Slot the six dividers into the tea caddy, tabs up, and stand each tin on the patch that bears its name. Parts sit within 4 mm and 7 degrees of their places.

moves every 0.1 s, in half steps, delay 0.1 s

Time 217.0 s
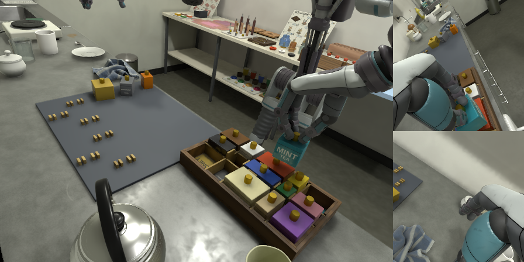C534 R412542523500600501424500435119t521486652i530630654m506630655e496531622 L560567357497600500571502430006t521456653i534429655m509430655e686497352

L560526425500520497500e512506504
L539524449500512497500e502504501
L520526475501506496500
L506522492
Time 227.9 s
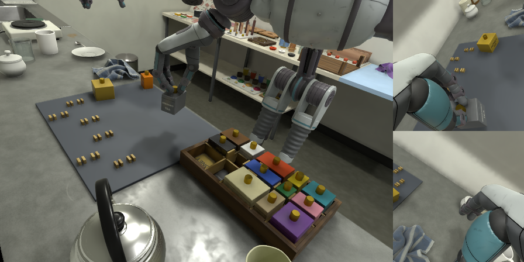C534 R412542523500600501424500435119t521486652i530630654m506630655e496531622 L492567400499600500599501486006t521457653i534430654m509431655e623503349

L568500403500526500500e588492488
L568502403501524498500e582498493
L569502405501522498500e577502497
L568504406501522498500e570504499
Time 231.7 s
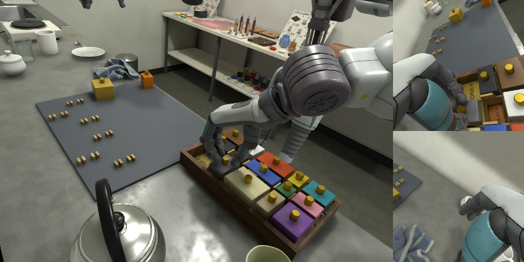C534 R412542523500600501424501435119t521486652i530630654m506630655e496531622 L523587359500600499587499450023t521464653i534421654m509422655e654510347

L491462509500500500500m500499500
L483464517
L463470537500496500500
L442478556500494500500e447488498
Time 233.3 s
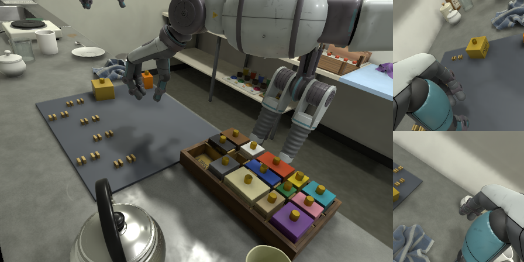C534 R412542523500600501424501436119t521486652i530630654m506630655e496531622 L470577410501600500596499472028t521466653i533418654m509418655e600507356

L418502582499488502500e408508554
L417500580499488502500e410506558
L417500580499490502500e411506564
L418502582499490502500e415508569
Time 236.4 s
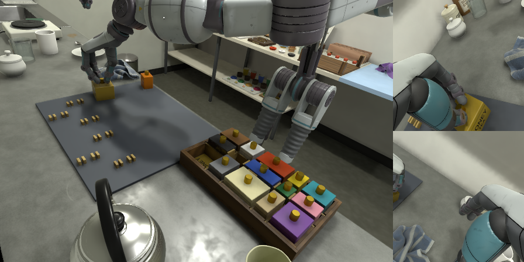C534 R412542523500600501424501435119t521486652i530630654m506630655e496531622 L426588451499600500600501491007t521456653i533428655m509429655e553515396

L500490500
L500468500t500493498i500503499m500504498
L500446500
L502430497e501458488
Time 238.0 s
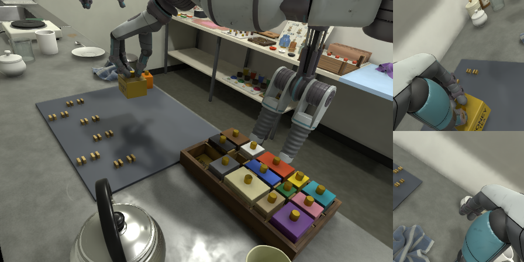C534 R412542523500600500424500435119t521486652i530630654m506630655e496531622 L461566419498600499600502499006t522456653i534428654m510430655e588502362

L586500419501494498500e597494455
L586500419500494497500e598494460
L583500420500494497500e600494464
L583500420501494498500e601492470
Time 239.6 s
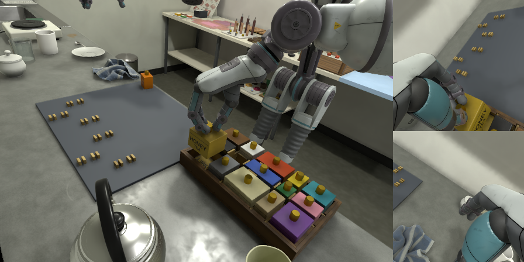C534 R412542523500600501424501435119t521486652i530630654m506630655e496531622 L513574371499600500599501512006t522456653i534428654m510430655e650502346

L500500500
hold
L500502500498504499500
L502506501497508500500
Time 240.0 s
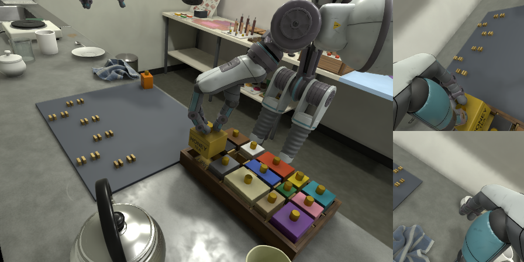C534 R412542523500600501424501435119t521486652i530630654m506630655e496531622 L513574371500600499599501511006t522456653i534428654m510430655e650501346

L502516501497506500500
L503524500
L500530500
L500532500
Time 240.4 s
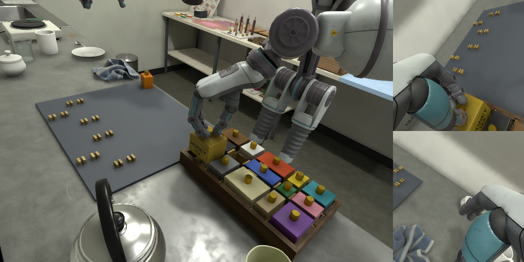C534 R412542523500600501424501435119t521486652i530630654m506630655e496531622 L514578371500600497600501508006t522456653i534428654m510430655e650503346

L499536502t499490497i499504499m499505498
L500536500
L500532500e494508501
L500524500
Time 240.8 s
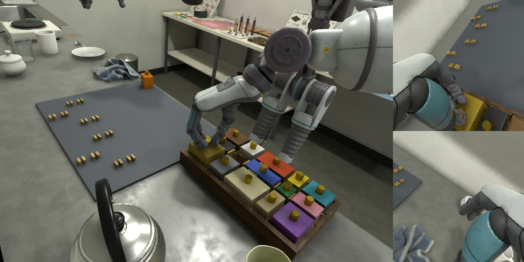C534 R412542523500600501424501435119t521486652i530630654m506630655e496531622 L514586371500600498600500508006t521455653i533428654m509430655e649506346

L499514502
hold
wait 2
Lt500495499i500502500m500503499
Lt501500500i500501500m500501500
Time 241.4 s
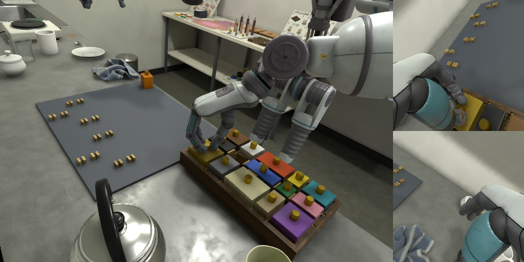C534 R412542523500600501424501435119t521486652i530630654m506630655e496531622 L514588371499600497600501508007t521456654i534428655m509429655e648507346

Lt500501500i500499500m500499500
hold
Lt500501500i500498500m500499500
Li500498500m500498500
L500498500t500506500i500494500m500494500
L500492500t500510500i500492500m500488499
L500480500t500511499i500493500m500488499
L499468502t500505500m500494500
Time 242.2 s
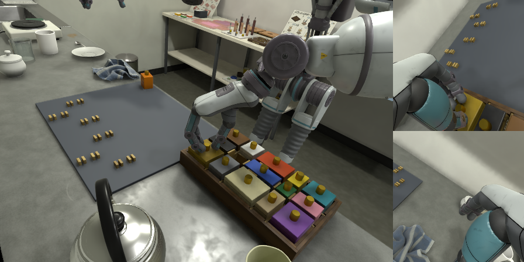C534 R412542523500600501424501435119t521486652i530630654m506630655e496531622 L514587371500600498600501508019t521461653i534422654m509423655e648507346

L496462509i500499500m500499500
L491464523t500499500m500502500
L477470548
L464476570501498498500e447496501
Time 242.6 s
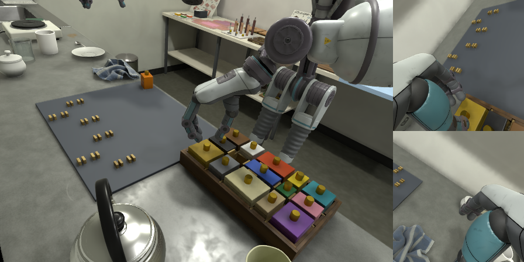C534 R412542523500600501424501435119t521486652i530630654m506630655e496531622 L513580373499600497600501508029t521467653i534418655m509417654e648504346

L455486589e429502505
L450496600500498500500e421510509
L449500604e415518515
L452500603502498501500e411518517
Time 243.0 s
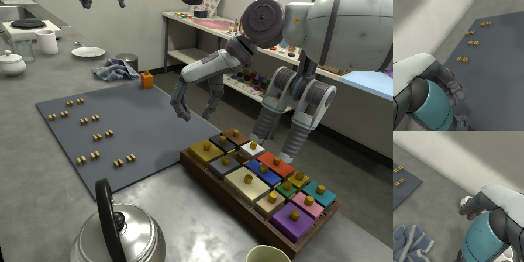C534 R412542523500600501424501436119t521486652i530630654m506630655e496531622 L504577390500600498600500509028t521466653i534418655m509418654e634505347

L452500603502496501500e409518523
L450500602e406518528
L449496604e404516534
L449502604500498500500e403518538
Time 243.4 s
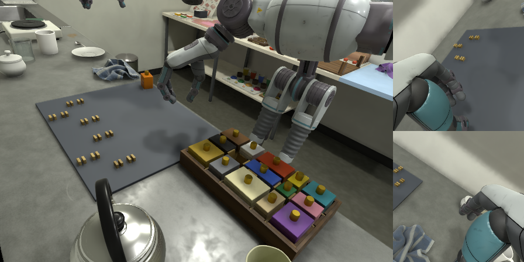C534 R412542523500600501424501435119t521486652i530630654m506630655e496531622 L493577412500600499599501511028t521466653i534418655m509418654e615509351

L449500604e404518544
L450498602502496501500e406516548
L450500602e407516553
L452500603e408516559
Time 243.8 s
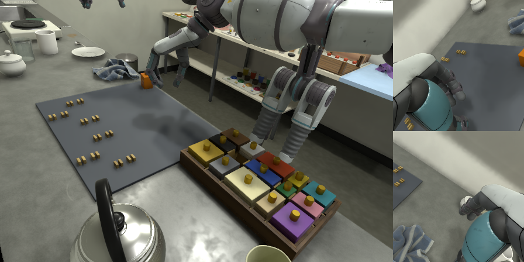C534 R412542523500600501424501436119t521486652i530630654m506630655e496531622 L482577434500600499599500513028t521466653i534418655m509418654e595512360

L449498604499498502500e410512563
L449500604500496503500e413512568
L452502603e417512573
L451500601e421510574
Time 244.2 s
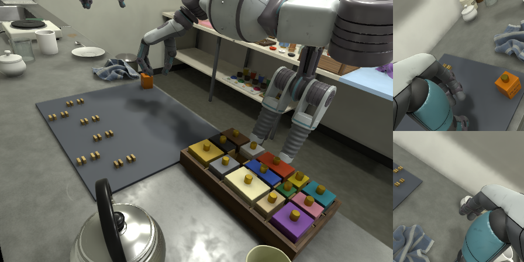C534 R412542523500600501424501436119t521486652i530630654m506630655e496531622 L471577455499600499599501515028t521466653i534418655m509418654e575515373

L456508594500498500500e429514574
L461518581e443518568
L474520553e467516545
L487518525500500503500e486512522
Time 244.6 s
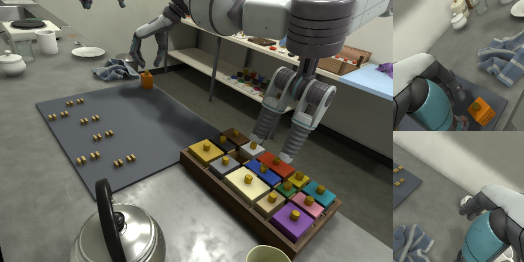C534 R412542523500600501424501436119t521486652i530630654m506630655e496531622 L461579475500600499599500517028t521466653i534418655m509418654e560518388

L498516506
L500510503
L500506500
hold
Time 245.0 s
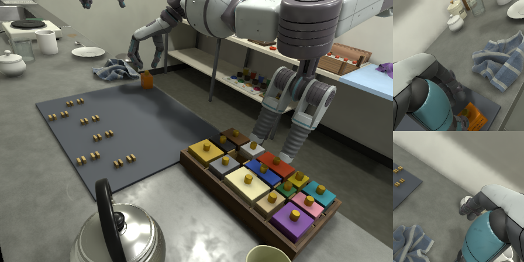C534 R412542523500600501424501435119t521486652i530630654m506630655e496531622 L460582478499600499599501517028t521466653i534418655m509418654e558520392

hold
hold
L500514500t500499500i500501500m500501500
L500528500500498500500t500496500i500505500m500504500
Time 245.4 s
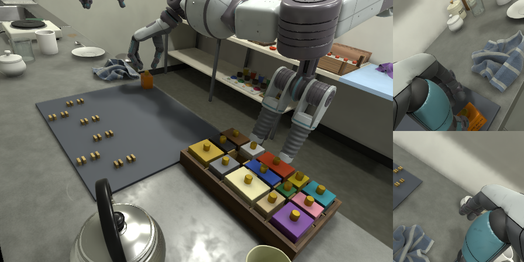C534 R412542523500600501424501435119t521486652i530630654m506630655e496531622 L459582478499600500599501517028t521466653i534418655m509418654e558520392

L502530501
L500520500t500496500i500505500m500504500
L500510500t500497500i500505500m500505500
Lt500497500i500505500
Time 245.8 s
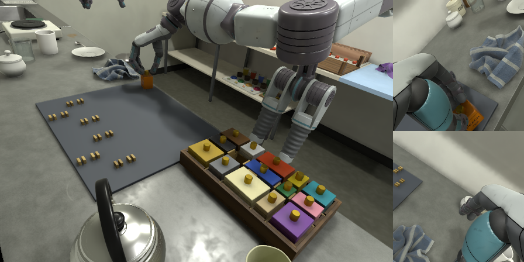C534 R412542523500600501424501435119t521486652i530630654m506630655e496531622 L459587478499600500598501518020t521462653i534423655m509422654e558523392

Lt500497500i500505500m500505500
Lt500496500i500505500m500505500
Li500505500m500505500
Lt500496500i500506500m500505500
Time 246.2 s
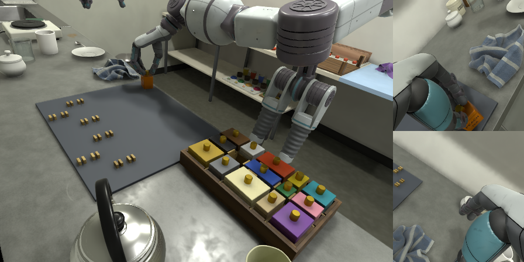C534 R412542523500600501424501435119t521486652i530630654m506630655e496531622 L460588478499600500598501518011t521459653i534429655m509427654e558524392

Lt500499499i500501499m500500499
Lt501495499i499502499m500501499
Lt501491497i499502498m500503498
Li499504498
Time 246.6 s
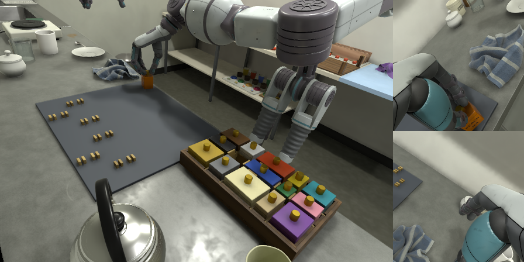C534 R412542523500600501424501435119t521486652i530630654m506630655e496531622 L460588478499600500598501518009t521459653i534431655m509429654e558524392

L500496500t501494499i499504499
L500488500
L500470500e495478496
L500452500e495466494
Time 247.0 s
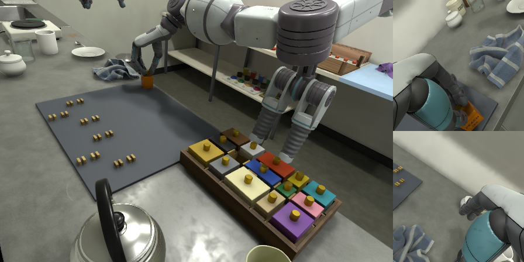C534 R412542523500600501424501435119t521486652i530630654m506630655e496531622 L460587478499600500598501518007t521458653i534431655m509429654e558523392

L502436497t501493498
L505430494
L513438482
L523452465498498499500e519470467
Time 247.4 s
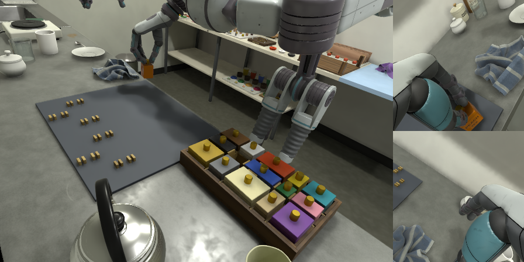C534 R412542523500600501424501435119t521486652i530630654m506630655e496531622 L460575478499600500598502518007t522457653i533431655m509429654e558516390

L539468439498496499500e539476447
L552478419500496500500e559484432
L560490408501496498500t501492497i499504498e574492425
L561496406501494498500t501491497i499505498m499504498e579494429
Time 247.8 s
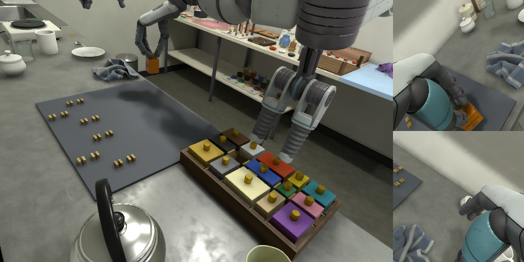C534 R412542523500600501424501435119t521486652i530630654m506630655e496531622 L468567467498600499598502520007t522457653i534431655m509429654e566512380

L562502409501494498500e583496434
L562502409498494499500e586494436
L560500408498494499500e588492440
L560500408500494497500e593492444
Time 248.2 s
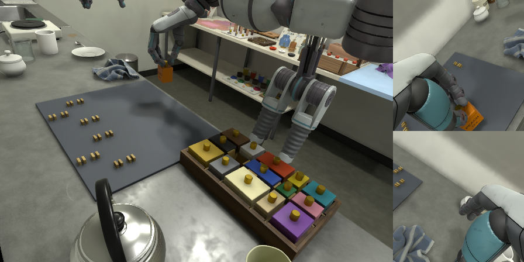C534 R412542523500600501424500435119t521486652i530630654m506630655e496531622 L481567447498600499597502524006t522457653i534431655m508430654e584511366

L560502408501494498500t500493498i499504499m500503499e595492448
L560500408500494500500t500495499i500503499m500502499e599490453
L563502407500494497500e599492459
L560498408500494497500e601488463
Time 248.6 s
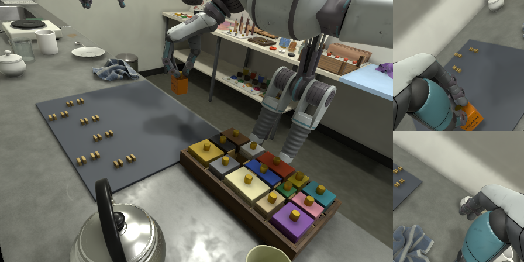C534 R412542523500600501424501435119t521486652i530630654m506630655e496531622 L494567428498600499596502528007t521457653i534431655m508429654e604509355

L560500408500494500500t501494498i499503499m500503499e602488468
L560502408500494500500e604488472
L562500409500494500500e604486479
L560500408498494499500e603486484
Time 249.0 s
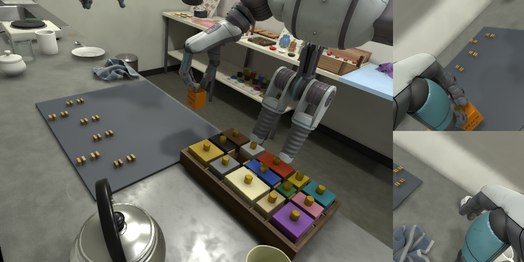C534 R412542523500600501424500435119t521486652i530630654m506630655e496531622 L507567409499600499595501532007t521457653i534431655m509429654e626507348

L562500409500494497500e601486490
L562502409501494498500t501493499i499504499e601486494
L560500408500494500500e601484497
L559504409498494499500t501492498m500504498e595488502
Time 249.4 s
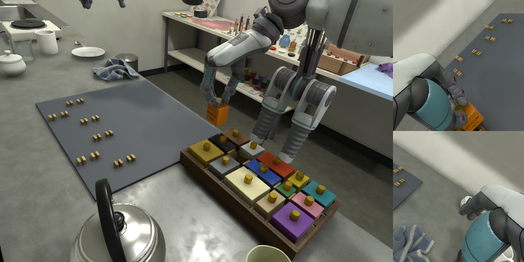C534 R412542523500600500424500435119t521486652i530630654m506630655e496531622 L520567389499600499593501536007t521457653i534431655m509429654e649504346

L554512416i499505498e584492507
L547522428500496500500t501491497m500505498e571494507
L533530452
L515524476
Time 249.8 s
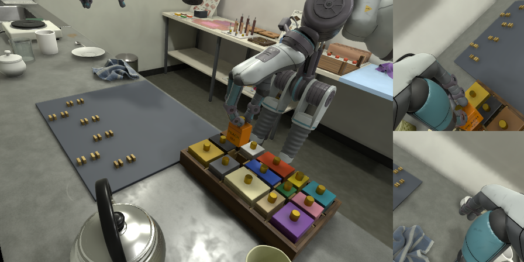C534 R412542523500600501424500435119t521486652i530630654m506630655e496531622 L532569372499600499592501539006t521457653i534431655m509429654e667502347

L504516491
L501516498
L500510500
hold
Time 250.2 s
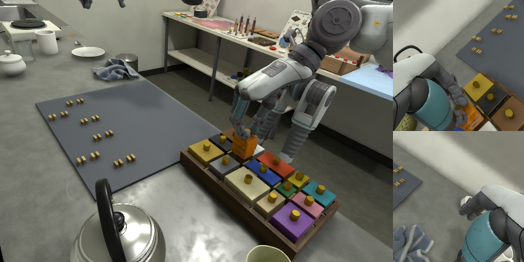C534 R412542523500600501424501435119t521486652i530630654m506630655e496531622 L534574369500600499592501539006t521457653i534431654m509430654e670503348

hold
hold
L499502502498498503500
L500504503496496505500
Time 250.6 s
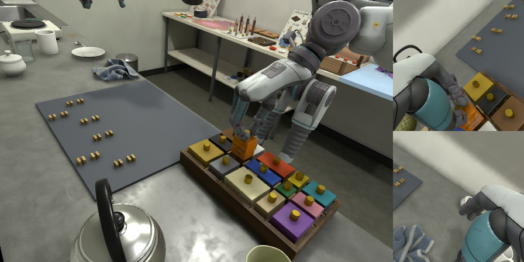C534 R412542523500600501424501435119t521486652i530630654m506630655e496531622 L534574369499600499592501540006t521457653i534431654m509430654e669504348

L500514503
L500524500
L500532500
L500534500
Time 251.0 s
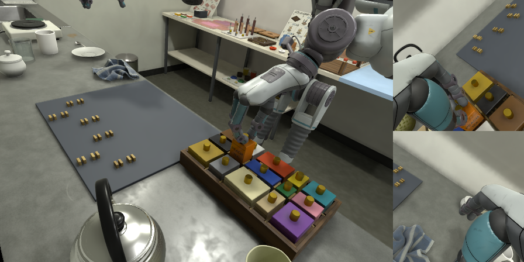C534 R412542523500600501424501435119t521486652i530630654m506630655e496531622 L534578369497600497591503541006t521457653i534431654m509430654e670505348

L500536500499500502500
L500538500
L500532500
L500524500
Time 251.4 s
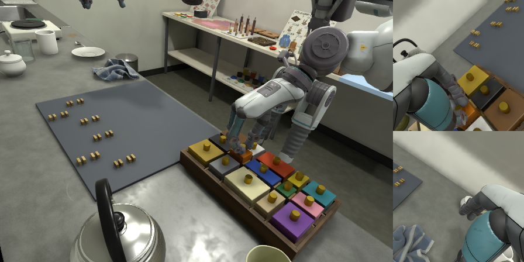C534 R412542523500600501424501435119t521486652i530630654m506630655e496531622 L534585369497600497591504541006t521457653i534431654m509430654e669509349

L500514500
hold
hold
Lt500493498i499504499m500504499
Lt500498500i500501500m500501500
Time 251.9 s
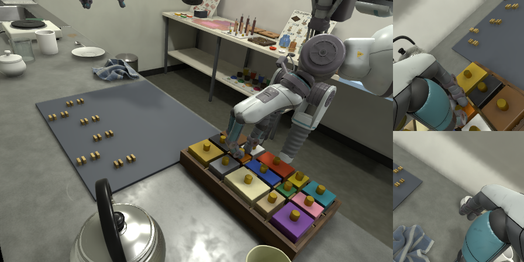C534 R412542523500600501424501435119t521486652i530630654m506630655e496531622 L534588369497600497591504541006t521457653i534431654m509430654e669510349

Lt500501500i500499500m500499500
hold
Lt500501500i500499500m500499500
Li500499500m500499500
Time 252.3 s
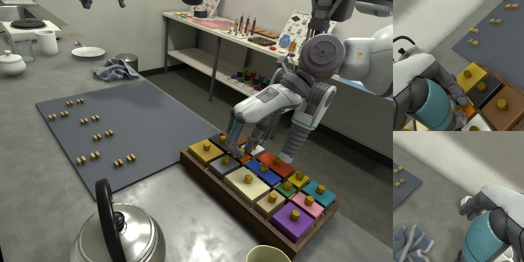C534 R412542523500600501424501435119t521486652i530630654m506630655e496531622 L534588369497600497591504541009t521458653i534430655m509428654e669510349

L500496500t500503500i500497500m500497500
L500490500t500507500i500489500m500491500
L500474500t500508500i500487500m500488500e500482497
L500456500t500505500i500491500m500493500
L503428502i500497500
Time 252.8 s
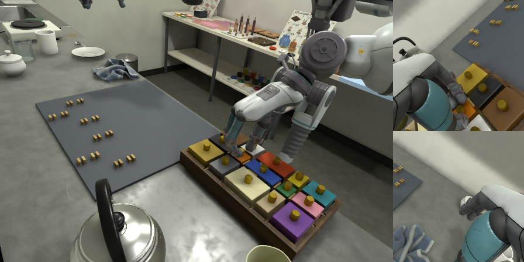C534 R412542523500600501424501435119t521486652i530630654m506630655e496531622 L534586369497600497591504541023t521464653i534421655m509420654e669509349

L511410508
L525400520
L536404531e532458504
L541416532
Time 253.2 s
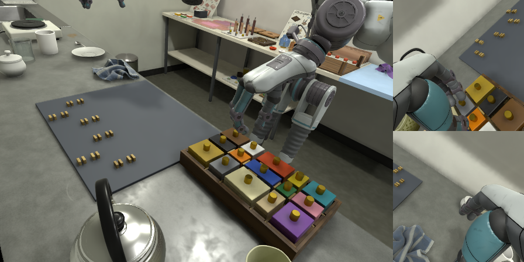C534 R412542523500600501424501435119t521486652i530630654m506630655e496531622 L537568371496600497591505541028t521466653i534418655m509418654e673503348

L538430530
L531452525
L520462517
L511482508
